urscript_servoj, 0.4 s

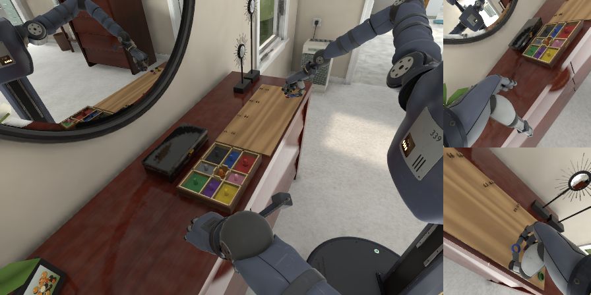R joints 32 111 -74 96 113 -13 -7, 346 -650 829, 0 0 -100, 96 -28 0, 9, tips 18 30 107, 18 63 108, 6 44 64, -10 42 58, -22 41 52. L joints 101 63 -101 109 -90 51 -173, 538 225 951, 0 0 -100, -77 64 0, 96, tips 15 12 123, 21 -106 124, 4 -106 125, -13 -107 122, -28 -104 102. Torso joints 629. Base. Camera 442 475 1461, 19 -73 -65, -98 -18 -9
servoj([0.5609, 1.9433, -1.2925, 1.6826, 1.9807, -0.2321, -0.1298]) # right
rq_move(232) # right
set_thumb([0.018, 0.030, 0.107]) # right
set_index([0.018, 0.063, 0.108]) # right
set_middle([0.006, 0.044, 0.064]) # right
set_ring([-0.010, 0.042, 0.058]) # right
set_little([-0.022, 0.041, 0.052]) # right
servoj([1.7628, 1.0966, -1.7566, 1.8981, -1.5727, 0.8882, -3.0150]) # left
rq_move(0) # left
set_thumb([0.015, 0.012, 0.123]) # left
set_index([0.021, -0.106, 0.124]) # left
set_middle([0.004, -0.106, 0.125]) # left
set_ring([-0.013, -0.107, 0.122]) # left
set_little([-0.028, -0.104, 0.102]) # left
set_torso([0.629])
set_base([0.000, 0.000, 0.0000])

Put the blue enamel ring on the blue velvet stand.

servoj([0.2111, 1.9822, -0.9520, 1.8664, 1.3748, -0.1816, 0.5737]) # right
rq_move(255) # right
set_thumb([0.018, 0.033, 0.105]) # right
set_index([0.019, 0.058, 0.106]) # right
set_middle([0.006, 0.045, 0.065]) # right
set_ring([-0.010, 0.043, 0.057]) # right
set_little([-0.022, 0.042, 0.052]) # right
servoj([1.7661, 1.0977, -1.7551, 1.9009, -1.5715, 0.8914, -3.0131]) # left
set_torso([0.628])
set_base([0.000, 0.000, 0.0005])
